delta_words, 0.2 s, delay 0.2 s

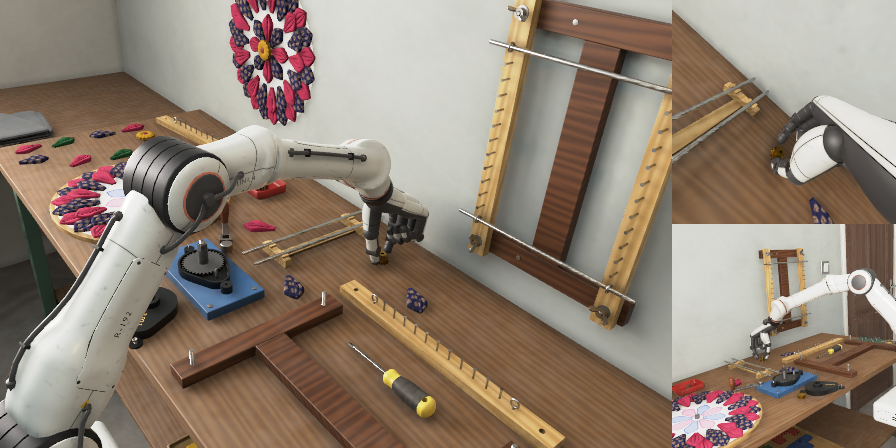R 138 698 1087, -1 100 1, 66 0 76, 14, tips 21 43 177, 28 94 178, 3 61 105, -15 57 94, -31 55 85. Base. Camera 1524, 3 50 86, 100 -5 0

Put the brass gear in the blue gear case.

R right 0 close 14t501511497i501492498m499501499r501500498l501501499
